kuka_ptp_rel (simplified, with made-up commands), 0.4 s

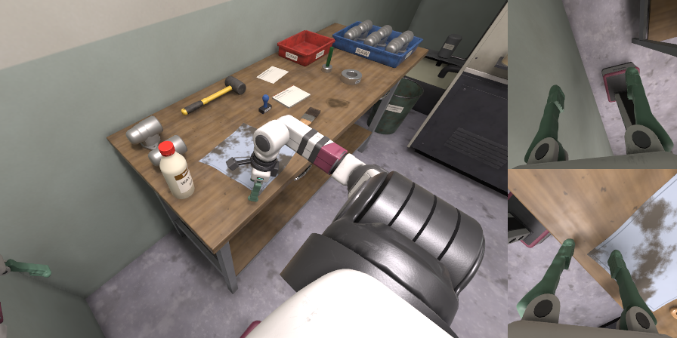R joints 6 48 90 -125 88 -36, 389 -359 40, 14 11 -98, 62 -79 0, 57. L joints 50 5 53 9 -101 11, 562 212 67, 0 0 -100, 0 -100 0, 100. Torso joints 862. Camera 103 -56 626, 44 -46 -77, -72 -69 0

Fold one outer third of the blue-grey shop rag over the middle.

R: PTP_REL {A1 -0.71, A2 -3.27, A3 -3.76, A4 -3.11, A5 -2.97, A6 -3.25}
R: GRIP(36.1)
L: PTP_REL {A1 0.27, A2 -0.03, A3 -0.62, A4 -0.01, A5 0.30, A6 0.00}
